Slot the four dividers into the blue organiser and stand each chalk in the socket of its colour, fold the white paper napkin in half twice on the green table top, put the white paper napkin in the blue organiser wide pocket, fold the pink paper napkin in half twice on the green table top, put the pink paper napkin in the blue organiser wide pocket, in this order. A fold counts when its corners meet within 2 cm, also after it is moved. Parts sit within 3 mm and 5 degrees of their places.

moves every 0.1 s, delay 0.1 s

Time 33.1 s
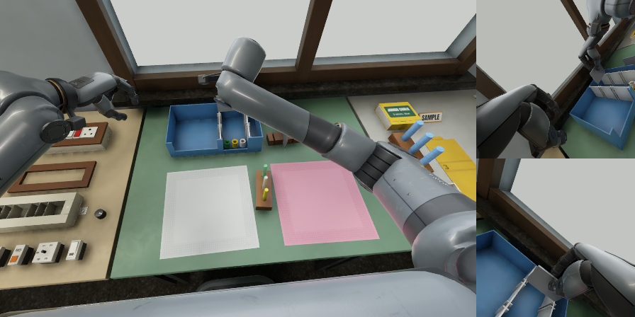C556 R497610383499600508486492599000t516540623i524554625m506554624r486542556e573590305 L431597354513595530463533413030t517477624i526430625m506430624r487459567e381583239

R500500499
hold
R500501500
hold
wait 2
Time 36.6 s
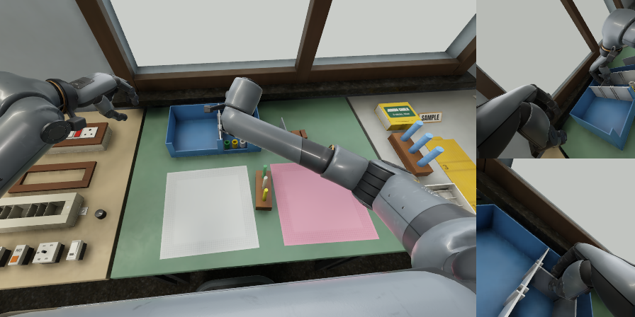C556 R498631383499600509490491599000t516540623i524554625m506554624r486543556e573597300 L431597354513595530463533413030t517477624i526430625m506430624r487459567e381583239

Rt500499500i500499500m500499500
Ri500501500m500501500
Rt500499500i500502500m500502500
Rt500499500i500503500m500503500
Rt500498500i500503500m500503500
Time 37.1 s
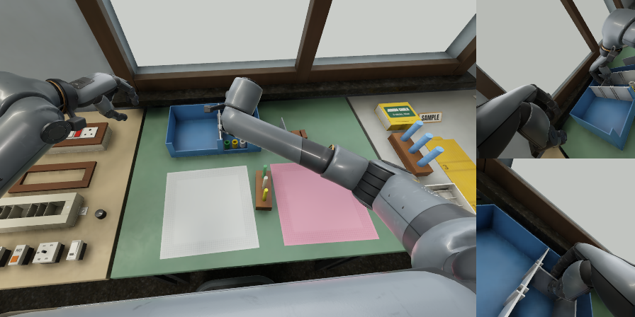C556 R499631383499600509490491599002t516537624i524555625m506555625r486543556e573597300 L431597354513595530463533413030t517477624i526430625m506430624r487459567e381583239

Rt500495500i501505500m500505500r500498504
Rr500497506
Rt501497500r500497507
Rr500499506
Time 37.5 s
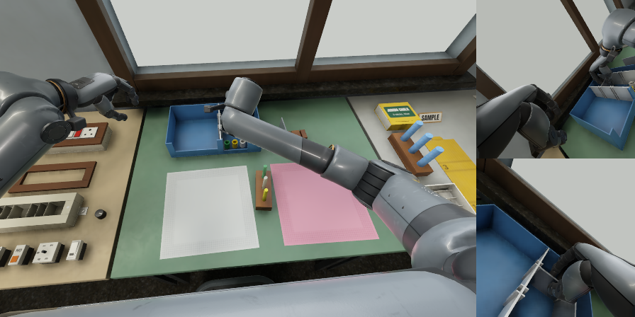C556 R499631383499600509490491599010t516534624i525560625m506560625r487541560e573597300 L431597354513595530463533413030t517477624i526430625m506430624r487459567e381583239

Rr500500504
hold
Rt500499500r500500502
hold
R502493499500498500500
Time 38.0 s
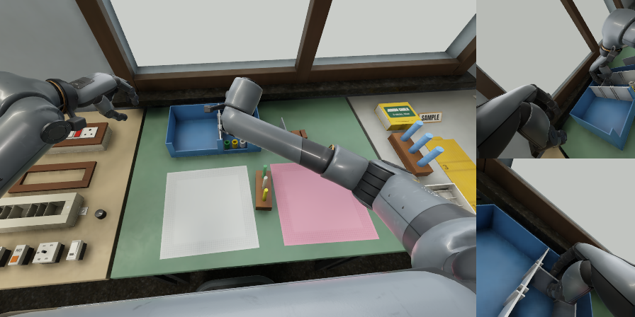C556 R499631383499600509490491599012t517533624i525561625m506561625r487540566e573597300 L431597354513595530463533413030t517477624i526430625m506430624r487459567e381583239

R504480498501496500500
R509475496503490499500
R515479494506482498500e532490495
R521486492508477497500e541488490
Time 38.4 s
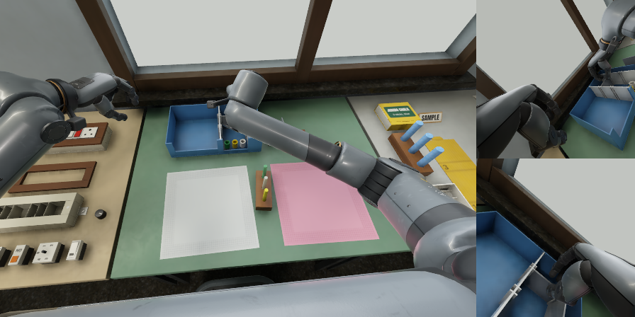C556 R500625383499599511483489598013t517532624i525561625m506561625r487540567e577595300 L431597354513595530463533413030t517477624i526430625m506430624r487459567e381583239

R523489492509475497500
R523492492508475497500
R522493492507474497500
R522496492505474497500
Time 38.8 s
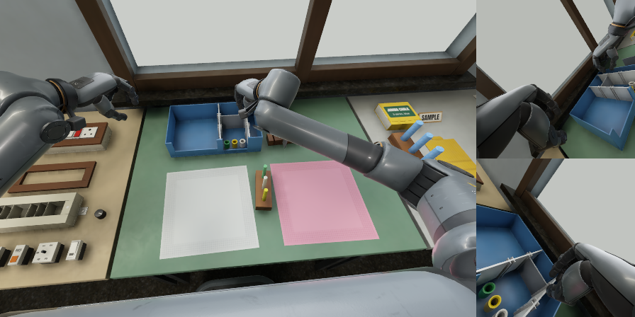C556 R509619380498597522449480584013t517532624i525561625m506561625r487540567e594589295 L431597354513595530463533413030t517477624i526430625m506430624r487459567e381583239

R523497492504474497500
R523499492503474496500
R523500493501474495500
R524501494500474495500
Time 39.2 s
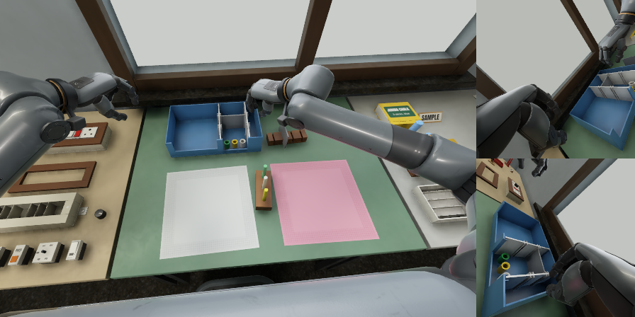C556 R519618377493596527420478557013t517532624i525561625m506561625r487540567e608577290 L431597354513595530463533413030t517477624i526430625m506430624r487459567e381583239

R524502494500475495500
R523503494500475494500
R522503494499474493500
R521502494498475493500
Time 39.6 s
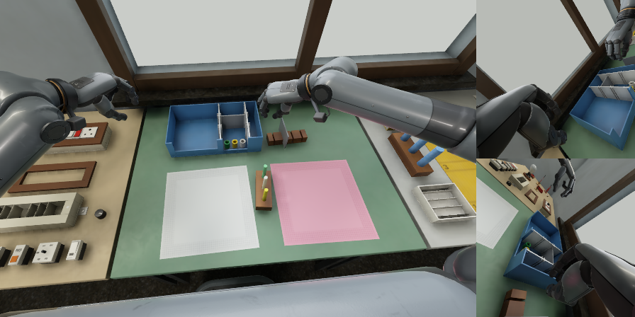C556 R529619374491596526404485523013t517532624i525561625m506561625r487540567e613565290 L431597354513595530463533413030t517477624i526430625m506430624r487459567e381583239

R518503494497477494500
R515503495498481495500
R513503497498485496500
R509502498498490497500
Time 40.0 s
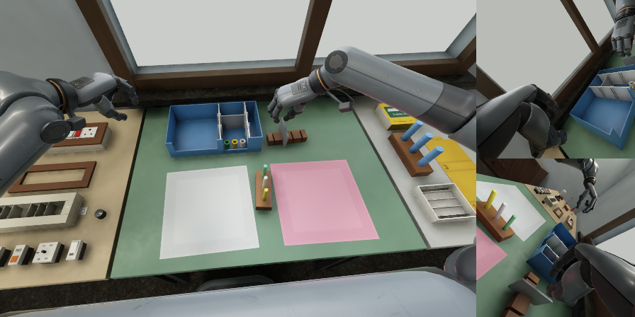C556 R537620371492597521401494490013t517532624i525561625m506561625r487540567e611564292 L431597354513595530463533413030t517477624i526430625m506430624r487459567e381583239

R504501499499495498500
hold
hold
hold
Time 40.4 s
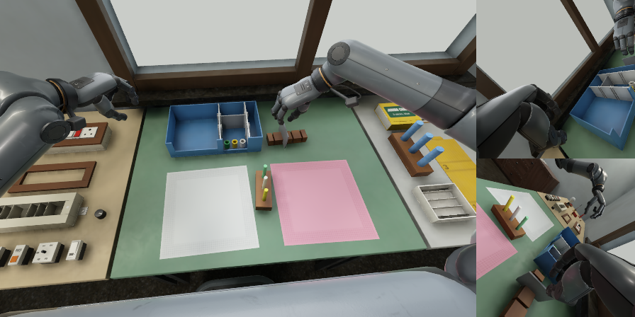C556 R539620371493598519402496481013t517532624i525561625m506561625r487540567e610564294 L431597354513595530463533413030t517477624i526430625m506430624r487459567e381583239

hold
R501506501493500501500
R502512503487500503500
R502516505486500503500
R501517504488500501500
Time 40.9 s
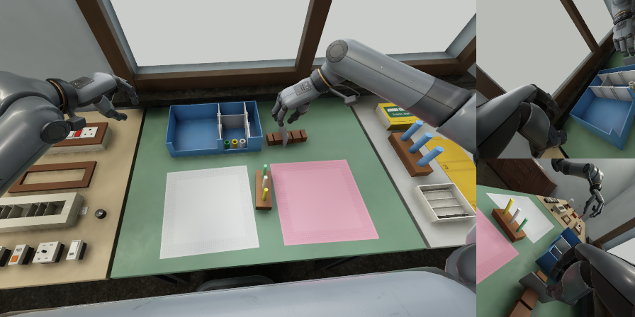C556 R540624371490599507402491482013t517532624i525561625m506561625r487540567e605568298 L431597354513595530463533413030t517477624i526430625m506430624r487459567e381583239

R500516501493500498500
R499513500498500497500
R500507499
R500503499501500499500
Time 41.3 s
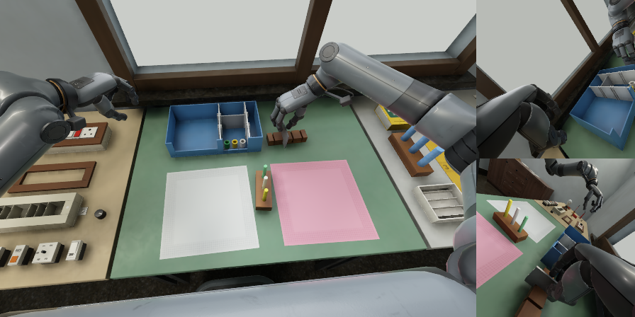C556 R540630371492600498402491482013t517532624i525561625m506561625r487540567e601570300 L431597354513595530463533413030t517477624i526430625m506430624r487459567e381583239

hold
hold
Rt500503500i500496500m500497500
Rt500506500i499494500m500495500
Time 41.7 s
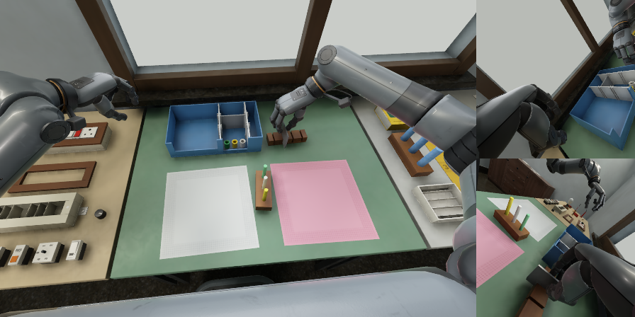C556 R540630371492600499402492482013t517532624i525561625m506561625r487540567e602570300 L431597354513595530463533413030t517477624i526430625m506430624r487459567e381583239

Ri499494500m500495500
Rt500505500i499493500m500495500
Rt500505500m500495500
Rt500502500i500497499m500497500
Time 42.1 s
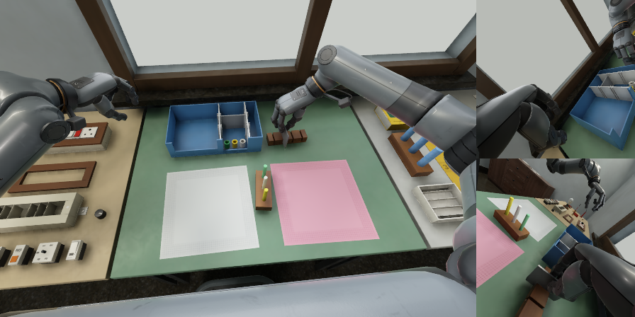C556 R540630371492600499402492482001t517537624i524555626m506555625r487540567e602570300 L431597354513595530463533413030t517477624i526430625m506430624r487459567e381583239

Rt501508497i500495497m500498498r500500499
R500498500t502515494i499492496m500495496r500500497
R500485500t502520491i499489495m500493495e503491501
R500470500500502500500t502519492i499489496r500500497e507484499
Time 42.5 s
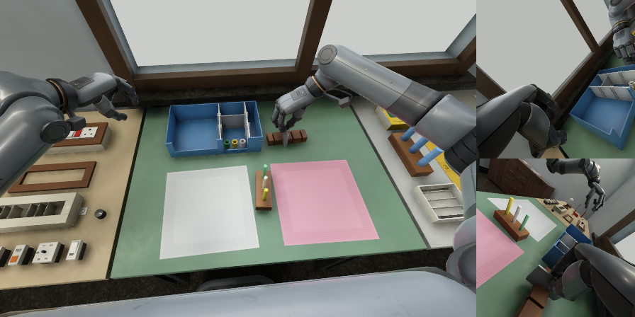C556 R540630371493600499402492482000t517539623i524554625m506554624r487540565e602570300 L431597354513595530463533413030t517477624i526430625m506430624r487459567e381583239

R499458500500508500500m500492497r500500497e512481495
R496454500500514500500r500500497e516480490
R489466499500519500500i499488495r500500497e515484489
R483480499499523500500e512487490
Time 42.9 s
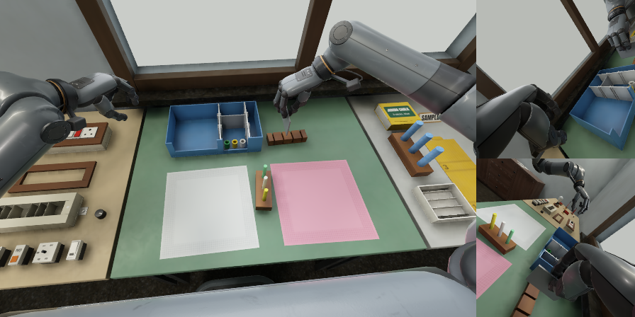C556 R538612371493600500400493497000t517540623i524554625m506554624r487540561e606562298 L431597354513595530463533413030t517477624i526430625m506430624r487459567e381583239

R479492499499525500500m500492496r500500497
R477497500500525500500
R476500499500525500500
R476500499500524500500t503518493r500501499
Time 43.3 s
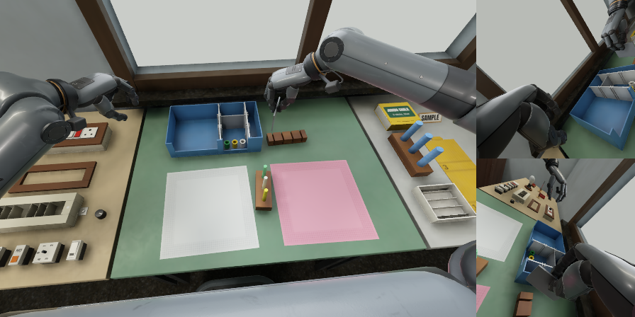C556 R529609371494600502406493533000t517539623i524553625m506553624r487540558e610558295 L431597354513595530463533413030t517477624i526430625m506430624r487459567e381583239

R476499499500524500500
R476499499500525500500
R475499500500525500500i499489496r500501499
R476499500500525500500
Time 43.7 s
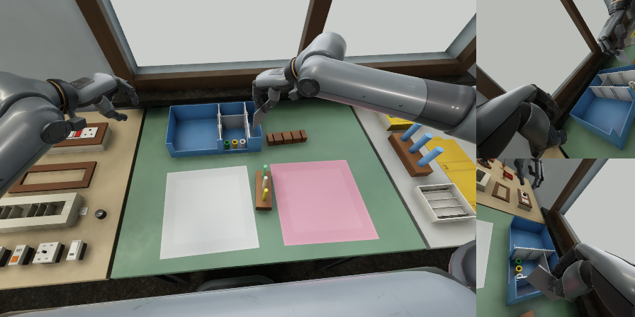C556 R519609371495600504424494564000t517539623i524553625m506553624r487541558e609558296 L431597354513595530463533413030t517477624i526430625m506430624r487459567e381583239

R476499500501525500500
R477500500501525500500
R477499500501525500500
R478499501500524500500
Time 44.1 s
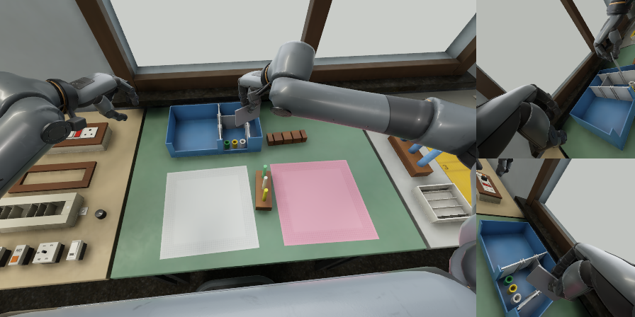C556 R509609371497600506452493587000t517539623i524553625m506553624r487542557e603565301 L431597354513595530463533413030t517477624i526430625m506430624r487459567e381583239

R480499501500521500500e473509517
R483500500500518500500e476506514
R487504500500514500500e480506510
R491506500500510500500
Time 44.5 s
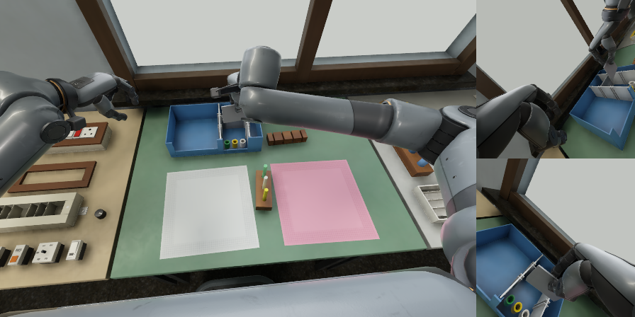C556 R501609371499600507479493598000t517539623i524553625m506553624r487542557e592570307 L431597354513595530463533413030t517477624i526430625m506430624r487459567e381583239

R495505500500505499500
hold
hold
hold
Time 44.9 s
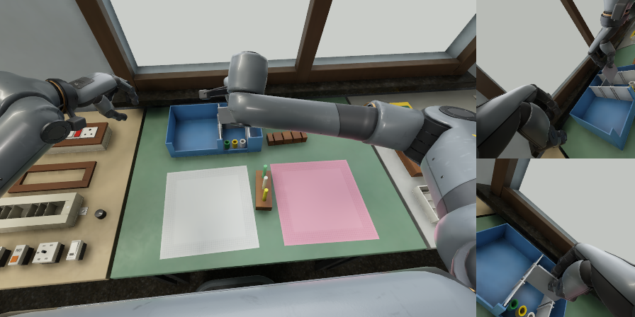C556 R499610371500600507486494599000t517539623i524553625m506553624r487542557e587571309 L431597354513595530463533413030t517477624i526430625m506430624r487459567e381583239

R501505499502502500500
R502511499504504501500
R501514499
R501512499501501500500
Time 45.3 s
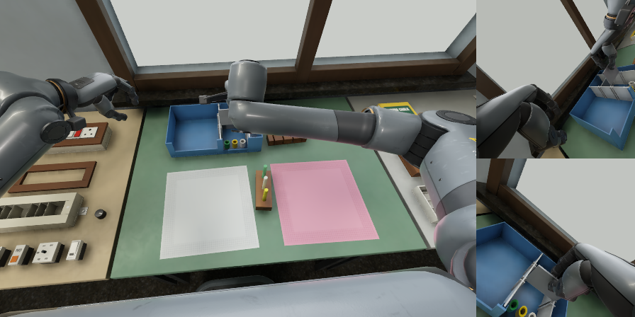C556 R500613371500599510489490599000t517539623i524553625m506553624r487542557e587573309 L431597354513595530463533413030t517477624i526430625m506430624r487459567e381583239

R500507500
hold
hold
hold
R500507499
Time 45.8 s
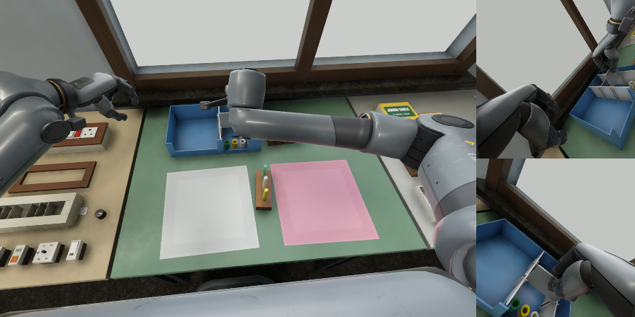C556 R500616371500599510490490599000t517539623i524553625m506553624r487542557e587575308 L431597354513595530463533413030t517477624i526430625m506430624r487459567e381583239

R501515499
R501520500
R500520500
R500519500
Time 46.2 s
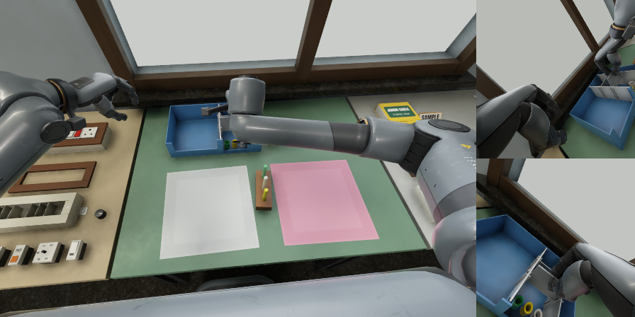C556 R500621371500599510490490599000t517539623i524553625m506553624r487542557e587577307 L431597354513595530463533413030t517477624i526430625m506430624r487459567e381583239

R501518500e500504498
R501516500
R500512500
R500507499
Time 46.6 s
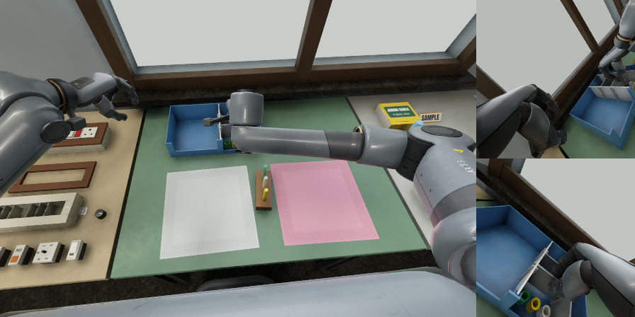C556 R500629371500599510490490599000t517539623i524553625m506553624r487542557e586579306 L431597354513595530463533413030t517477624i526430625m506430624r487459567e381583239

hold
hold
R500500500
Rt502514495i499491496m500495497r500501500
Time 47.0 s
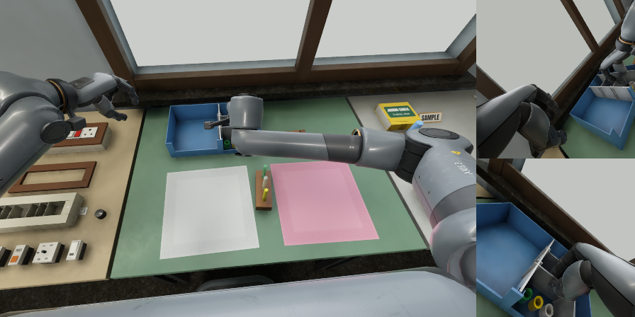C556 R500631371500599511490490599000t517539623i524553625m506553624r487542557e586580306 L431597354513595530463533413030t517477624i526430625m506430624r487459567e381583239

Rt501505499i500497499m500498499
Rt500499500i500501500m500501500r500499500
Rt500499500i500502500m500501500r500499500
Rt500499500i500502500m500502500
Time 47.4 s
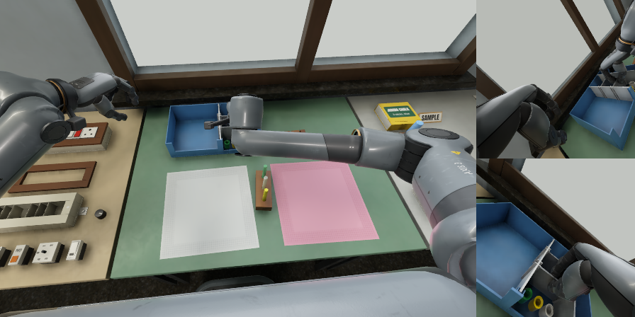C556 R500631371500599510490490599001t517537624i524554625m506554624r487542557e586580306 L431597354513595530463533413030t517477624i526430625m506430624r487459567e381583239

Rt500498500i500502500m500502500
Rt500495500i501506500m500506500r500500502
Rt500494500i501506500r500499505
Rt500497500r500498506
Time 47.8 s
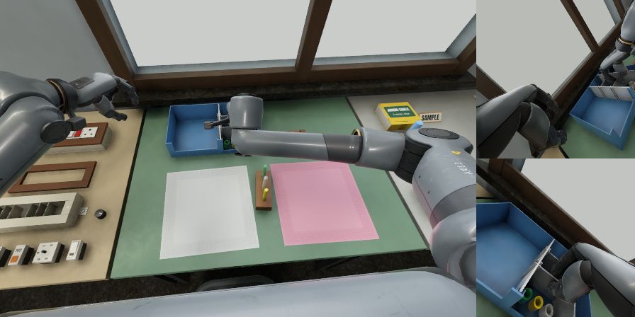C556 R500631371500599510490490599008t517534624i525559625m506558624r487541558e586580306 L431597354513595530463533413030t517477624i526430625m506430624r487459567e381583239

Rr500499506
Rm500501500r500500505
hold
R500497500
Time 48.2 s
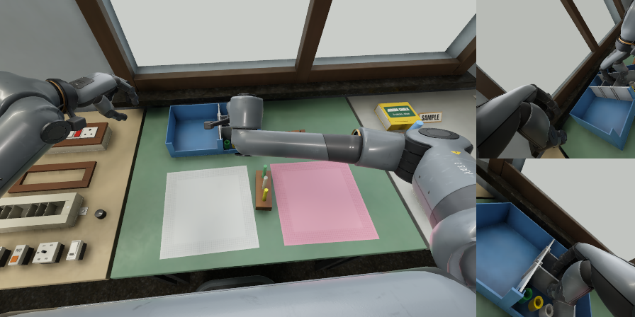C556 R500631371500599510490490599013t517532624i525562625m506561624r487540565e586580306 L431597354513595530463533413030t517477624i526430625m506430624r487459567e381583239

R500485500i500500499r500500501
R503472500500499500500
R514468498502492501500
R526471497504484503500
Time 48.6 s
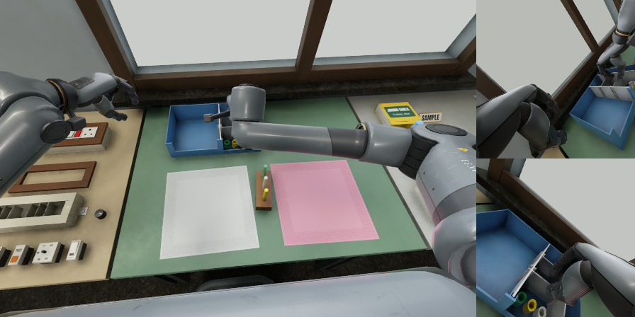C556 R501623371500599511488489599013t517532624i525562624m506562624r487540566e587578306 L431597354513595530463533413030t517477624i526430625m506430624r487459567e381583239

R536479495506478504500e552474472
R540486494507475504500
R540491494507474504500
R539492495506475505500
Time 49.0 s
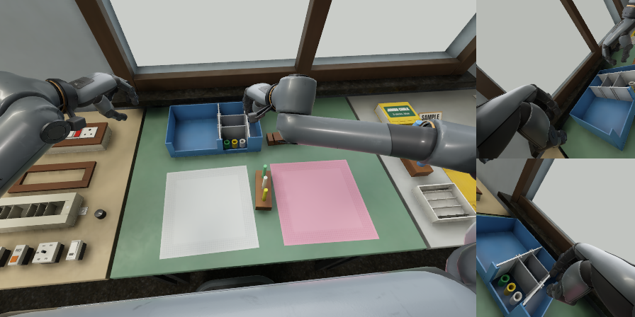C556 R515615369490598518457479588013t517532624i525562624m506562624r487540566e606568296 L431597354513595530463533413030t517477624i526430625m506430624r487459567e381583239

R535493496505477504500
R530494496505480504500
R524495498504485503500
R519497499503489502500
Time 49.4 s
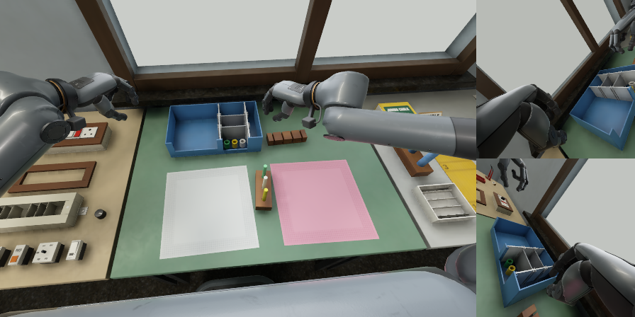C556 R529612368478595521433470568013t517532624i525562624m506562624r487540566e619554283 L431597354513595530463533413030t517477624i526430625m506430624r487459567e381583239

R510498500
R504499500
hold
hold
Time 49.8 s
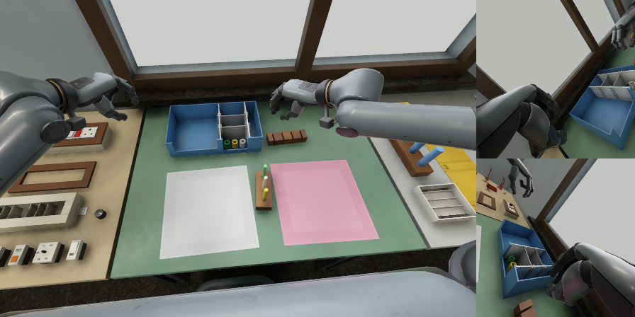C556 R533611368476595521429468563013t517532624i525562624m506562624r487540566e621546281 L431597354513595530463533413030t517477624i526430625m506430624r487459567e381583239

B500500499
B498500493
B496500482
B493500469
L502499499 B490500458
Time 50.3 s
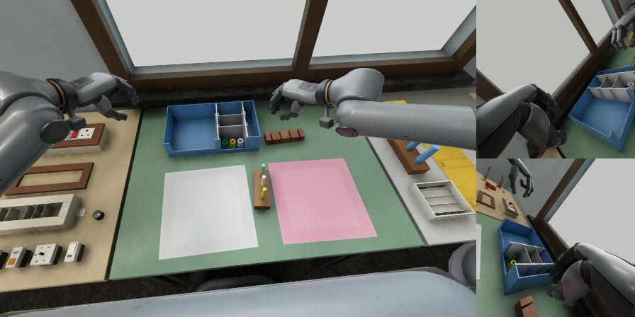C556 R533611367476595521429468563013t517532624i525562624m506562624r487540566e621546281 L431597354513595530463533413030t517477624i526430625m506430624r487459567e382583239

R502500499 L502499500 B487501448
L502499500 B485501440
B484501435
R501499499 B483501430
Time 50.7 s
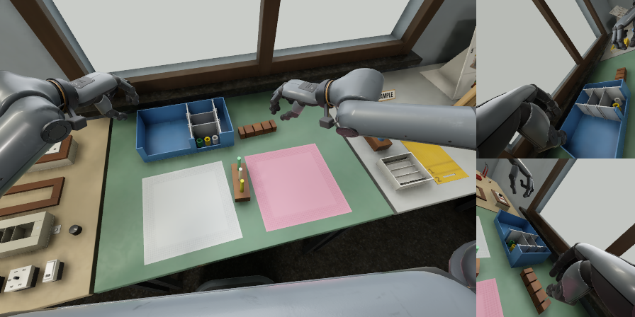C556 R533611367476595521429468563013t517532624i525562624m506562624r487540566e620546281 L432597354513595530463533413030t517477624i526430625m506430624r487459567e381583239

B482501427
B482501425
B482501426
B483501428
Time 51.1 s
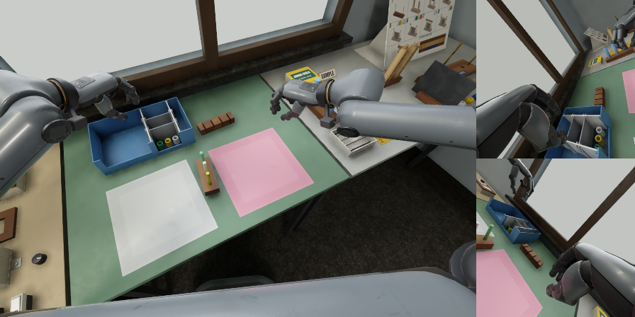C556 R533611367476595521429468563013t517532624i525562624m506562624r487540566e621546281 L432597354513595530463533413030t517477624i526430625m506430624r487459567e381583239

B485501433
B487501442
B489501451
B491501461
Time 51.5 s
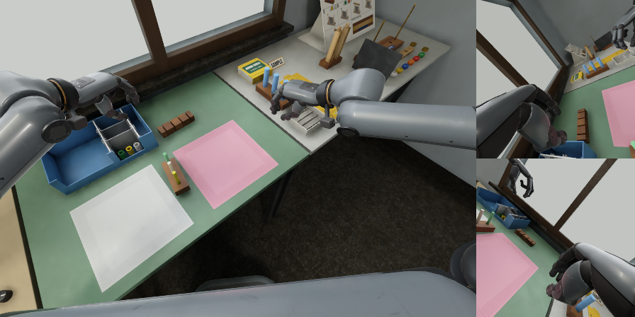C556 R533611367476595521429468563013t517532624i525562624m506562624r487540566e620546281 L432597354513595530463533413030t517477624i526430625m506430624r487459567e381583240

R498500500 B494501472
L499500500 B497500484
R498501501 L498501500 B499500497
L498501500 B497500509
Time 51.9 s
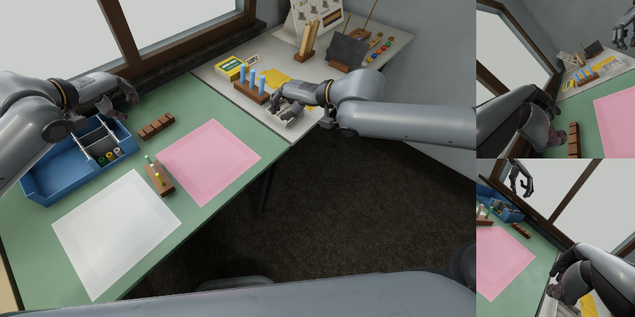C556 R533610367476595521429468563013t517532624i525562624m506562624r487540566e620546281 L432597354512595530463533413030t517477624i526430625m506430624r487459567e381583240

B493500523
R499499499 L499499498 B490500538
B486500552
R498498499500499500500 L498500498 B483499563
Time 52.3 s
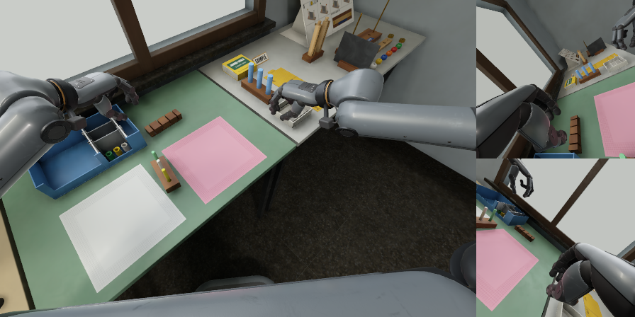C556 R533611367476595521429468563013t517532624i525562624m506562624r487540566e620547281 L431597353513595530463532413030t517477624i526430625m506430624r487459567e381583239

R498499500 L498500499 B481499572
B480499579
B478498582
L500500499 B477498585
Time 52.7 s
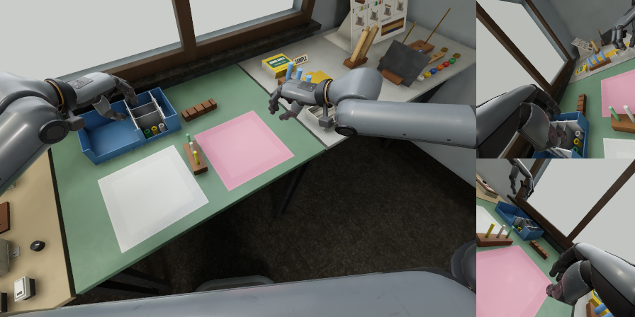C556 R532611368476595521429468562013t517532624i525562624m506562624r487540566e620546281 L431597353513595530463533413030t517477624i526430625m506430624r487459567e381583239

B478498585
B479498581
B480498574
B482498564
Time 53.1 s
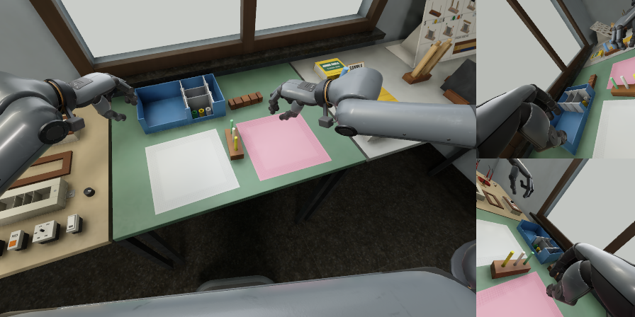C556 R532610368476595521428468562013t517532624i525562624m506562624r487540566e620546282 L431597353513594530463533413030t517477624i526430625m506430624r487459567e381583239

B485499554
B488499542
R501501500 L502500501 B492499529
R502501501 L502500502 B495499515
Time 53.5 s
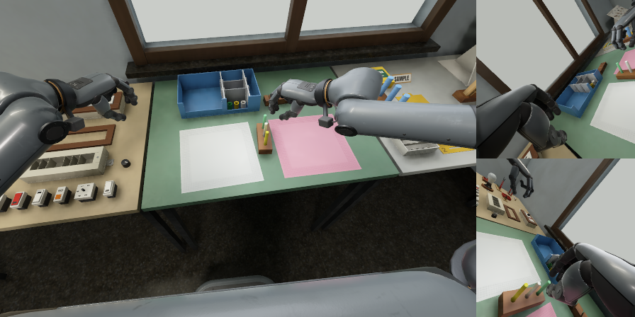C556 R532610368476595521428468562013t517532624i525562624m506562624r487540566e620546283 L431597353513594530463533413030t517477624i526430625m506430624r487459567e381583238

R503500501 L502500502
hold
hold
hold
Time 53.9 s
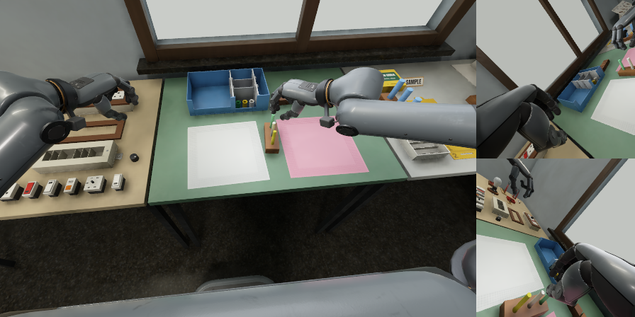C556 R533611368476595521429468562013t517532624i525562624m506562624r487540566e620546281 L431597354513594530463533413030t517477624i526430625m506430624r487459567e381583239

R499500499
hold
hold
hold
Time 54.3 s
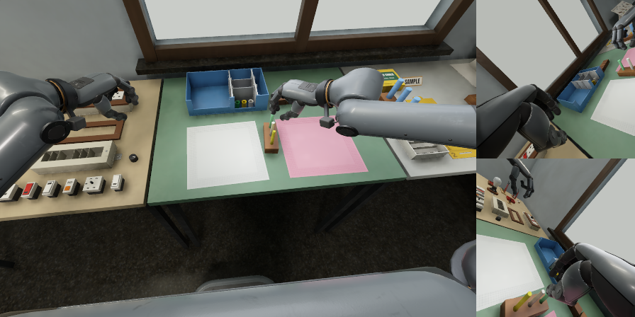C556 R533611367476595521429468562013t517532624i525562624m506562624r487540566e620546281 L431597354513595530463533413030t517477624i526430625m506430624r487459567e381583239

B500500500
Re502511497
Re503519495 Le501502501
Re502522495
Re502522494
